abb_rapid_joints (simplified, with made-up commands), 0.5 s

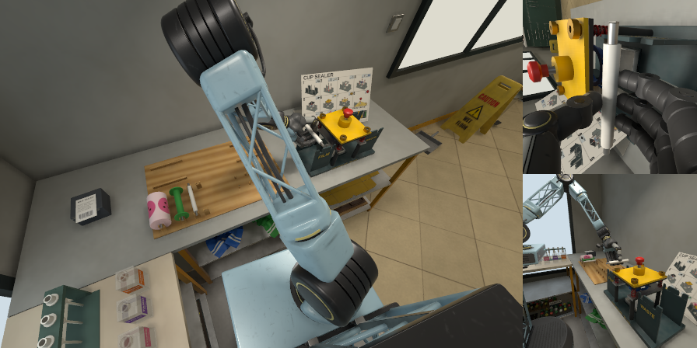R joints -25 41 -37 120 -63 35 -41, 631 -274 215, 6 -82 -58, -5 57 -82, 13, tips 0 -20 175, 30 17 178, 0 17 179, -30 17 178. Torso joints 545. Base. Head -19 53. Camera 10 179 888, 57 -20 -80, -33 -94 0
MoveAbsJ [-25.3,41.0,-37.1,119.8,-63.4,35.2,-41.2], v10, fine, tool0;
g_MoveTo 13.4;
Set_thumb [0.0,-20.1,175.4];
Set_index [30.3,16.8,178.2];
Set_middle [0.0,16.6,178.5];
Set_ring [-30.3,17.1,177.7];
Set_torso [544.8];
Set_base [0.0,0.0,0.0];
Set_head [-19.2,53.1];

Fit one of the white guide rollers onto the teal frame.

MoveAbsJ [-27.3,51.4,-44.4,118.3,-73.8,34.1,-28.7], v150, fine, tool0;
g_MoveTo 0.5;
Set_thumb [0.0,-12.7,172.5];
Set_index [30.3,13.1,177.0];
Set_middle [0.0,12.4,177.0];
Set_ring [-30.3,14.3,176.6];
Set_base [-0.1,0.0,0.0];
